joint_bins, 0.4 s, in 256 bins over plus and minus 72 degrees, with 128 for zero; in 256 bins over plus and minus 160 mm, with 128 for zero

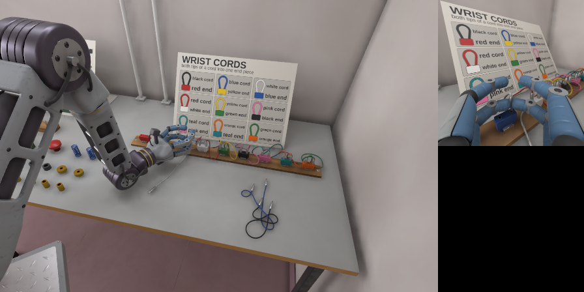R joints -44 46 128 27 -85 87, 845 362 72, 95 31 -1, 31 -95 1, 17, tips 19 -11 141, 18 22 145, -18 9 131, -18 -9 131. Torso joints 299. Camera 601 -259 622, 38 63 -67, 87 -49 3

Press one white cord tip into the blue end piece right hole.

128 128 128 128 128 128 43 128 126 127 128 132 130 128 131 128 128 125 128 128
